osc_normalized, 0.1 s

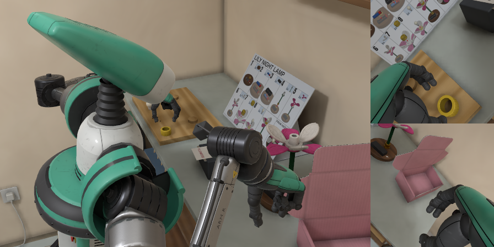R 278 -319 1135, -1 0 -100, 96 30 -1, 37, tips 15 21 124, 24 73 126, 6 73 126, -10 40 66, -21 39 60. L 323 573 891, 0 1 -100, -97 25 0, 54, tips 15 -12 124, 23 -81 125, 6 -81 125, -10 -40 66, -22 -39 60. Base. Camera -39 -837 1649, 26 84 -47, 95 -32 -4

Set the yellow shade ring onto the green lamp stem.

[0.000, 0.000, 0.000, 0.000, 0.000, 0.000, 0.22, 0.000, 0.000, 0.000, 0.000, 0.000, 0.000, 0.000, 0.000, 0.000, 0.000, 0.000, 0.000, 0.000, 0.000, 0.000, 0.000, 0.000, 0.000, 0.000, 0.000, 0.000, -0.13, 0.000, 0.000, 0.000, 0.000, 0.000, 0.000, 0.000, 0.000, 0.000, 0.000, 0.000, 0.000, 0.000, 0.000, 0.000, 0.000, 0.000, 0.000]
